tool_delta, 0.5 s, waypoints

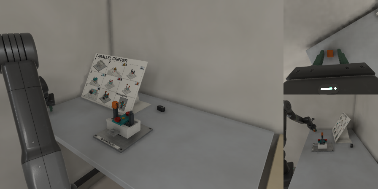R -514 462 933, -24 79 56, 92 0 40, 44. Base. Camera 1284, 0 37 93, 100 0 0

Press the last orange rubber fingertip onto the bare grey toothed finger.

R498500502500500500464
